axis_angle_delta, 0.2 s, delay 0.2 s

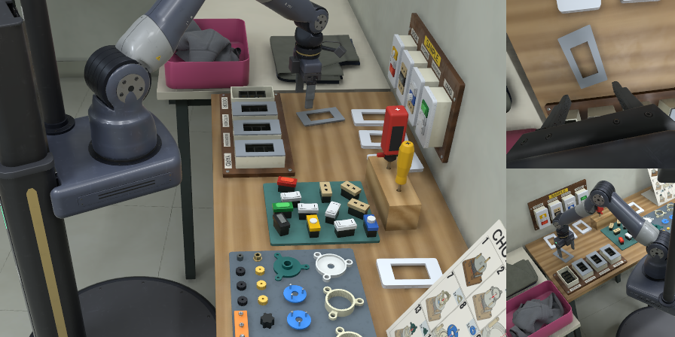R 587 84 76, -1 0 -100, -26 -97 0, 81. Base. Camera -271 -1237 943, 38 72 -58, 89 -46 2

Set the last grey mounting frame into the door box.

position: 4.9 -1.5 -3.1; rotation: 0.08 -0.15 0.99 3.4
base: 0.0 0.0 0.0
